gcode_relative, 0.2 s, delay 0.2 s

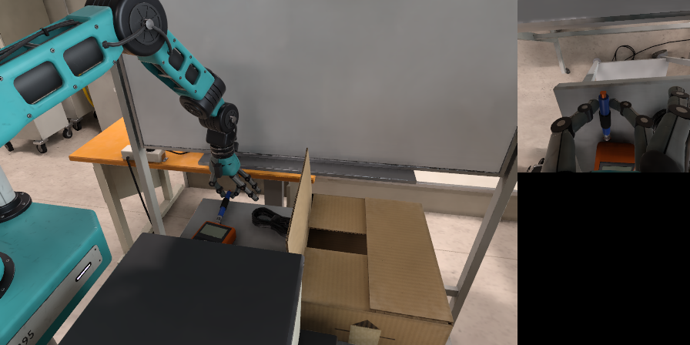R 234 524 725, 1 -1 -100, 100 0 1, 12, tips 0 -13 122, 19 82 111, 0 13 123, -19 84 110. Camera 509 -192 1270, -21 82 -53, 97 23 -4

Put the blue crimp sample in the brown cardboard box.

G91 G1 X-0.1 Y-14.7 Z22.6 A-5.0 B0.2 C0.0 S8.2
M100 (ring) 0.0 -1.4 1.8
